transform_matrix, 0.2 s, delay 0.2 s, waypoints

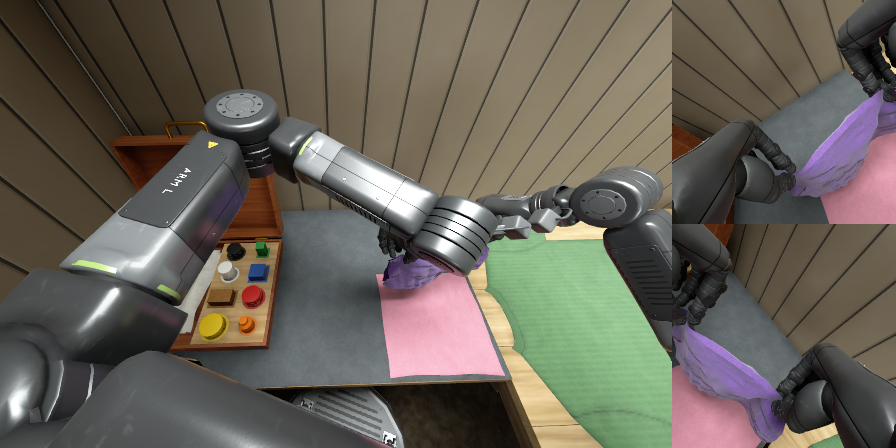R 466 -159 1021, -6 7 -100, 71 70 0, 0, tips 14 35 124, 18 49 125, 4 46 125, -13 47 122, -28 48 109. L 375 -28 1026, 1 -4 -100, -91 -41 1, 5, tips 14 -38 125, 21 -51 126, 4 -65 124, -12 -52 122, -28 -54 109. Base. Head 18 48. Camera 73 23 1431, 62 21 -75, 31 -95 -1
right matrix: -0.698 0.713 -0.064 0.466 0.709 0.701 0.071 -0.159 0.095 0.004 -0.995 1.021; gripper: 0.000; thumb: 0.014 0.035 0.124; index: 0.018 0.049 0.125; middle: 0.004 0.046 0.125; ring: -0.013 0.047 0.122; little: -0.028 0.048 0.109
left matrix: 0.410 -0.912 0.014 0.375 -0.911 -0.411 -0.045 -0.028 0.046 0.006 -0.999 1.026; gripper: 0.005; thumb: 0.014 -0.038 0.125; index: 0.021 -0.051 0.126; middle: 0.004 -0.065 0.124; ring: -0.012 -0.052 0.122; little: -0.028 -0.054 0.109
base: 0.000 0.000 0.000
head: 0.316 0.839

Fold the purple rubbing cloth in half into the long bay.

right matrix: -0.722 0.689 -0.068 0.444 0.685 0.725 0.070 -0.163 0.098 0.004 -0.995 1.025; thumb: 0.017 0.057 0.116; index: 0.020 0.035 0.119; middle: 0.004 0.042 0.122
left matrix: 0.429 -0.903 0.013 0.348 -0.902 -0.430 -0.043 -0.034 0.044 0.007 -0.999 1.030; gripper: 0.001; thumb: 0.018 -0.062 0.115; index: 0.019 -0.035 0.119; middle: 0.004 -0.064 0.124; little: -0.028 -0.055 0.109
head: 0.318 0.836
